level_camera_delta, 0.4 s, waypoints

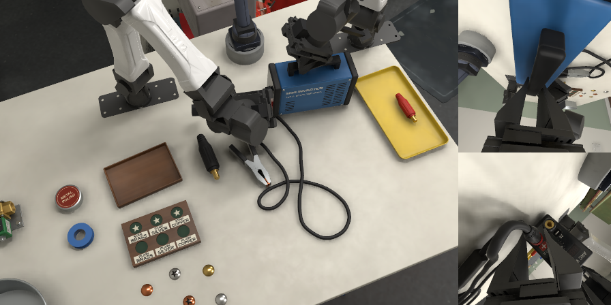R 11 936 600, 60 60 53, -12 -58 80, 34. L 117 832 638, -54 84 -6, 15 3 -99, 20. Camera 971, -5 89 46, 100 6 0

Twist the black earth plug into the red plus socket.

R502499500500501499508 L500500500500500500489
